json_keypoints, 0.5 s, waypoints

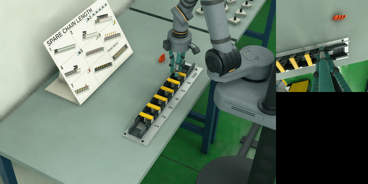R 383 12 44, 3 0 -100, 51 -86 2, 21. Base. Camera -219 1397 1272, 37 -65 -67, -87 -49 0
{"arm": {"points": [379.5, 11.9, 163.5, 372.8, 29.3, 43.1, 393.5, -6.1, 43.9]}, "base": [0.0, 0.0, 0.000]}

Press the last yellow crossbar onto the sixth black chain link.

{"arm": {"points": [379.5, 11.9, 160.8, 369.0, 35.9, 40.4, 397.4, -12.6, 41.4]}, "base": [0.0, -0.1, 0.000]}
